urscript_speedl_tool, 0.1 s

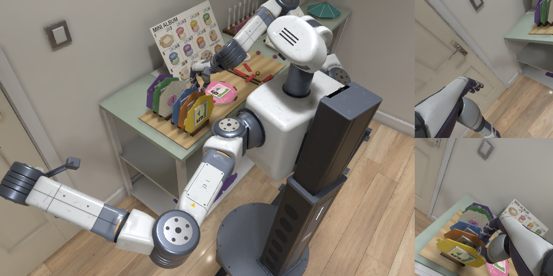R -19 697 928, -8 99 7, -77 -11 63, 13, tips 15 33 124, 24 61 126, 6 61 126, -10 40 66, -21 39 60. L -410 702 447, 0 100 0, 58 0 -81, 96, tips 15 12 123, 21 -106 124, 4 -106 125, -13 -107 122, -28 -104 102. Base. Camera 925, 1 72 69, 100 -1 0

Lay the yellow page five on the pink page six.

speedl(in_tool([-0.003, -0.001, 0.011, 0.00, 0.00, 0.00]), a=5) # right
rq_move(220) # right
set_thumb([0.000, 0.000, 0.000]) # right
set_index([0.000, 0.000, 0.000]) # right
set_middle([0.000, 0.000, 0.000]) # right
set_ring([0.000, 0.000, 0.000]) # right
set_little([0.000, 0.000, 0.000]) # right
speedl(in_tool([0.000, 0.000, 0.000, 0.00, 0.00, 0.00]), a=5) # left
rq_move(0) # left
set_thumb([0.000, 0.000, 0.000]) # left
set_index([0.000, 0.000, 0.000]) # left
set_middle([0.000, 0.000, 0.000]) # left
set_ring([0.000, 0.000, 0.000]) # left
set_little([0.000, 0.000, 0.000]) # left
set_base([0.000, 0.000, 0.00])
